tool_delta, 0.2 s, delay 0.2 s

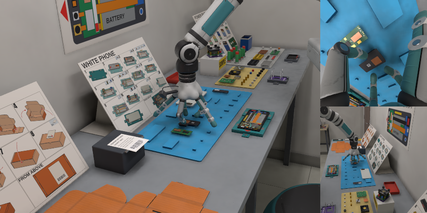R 70 548 1152, -1 100 0, 46 0 89, 55, tips 0 -35 136, 113 -37 129, 21 29 136, -21 29 136, -113 -37 129. Base. Camera 576, -2 39 92, 100 6 0

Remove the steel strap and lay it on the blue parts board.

R500500498500500500501t500500500i500500500m500500501r500500500l499500500 B500500500
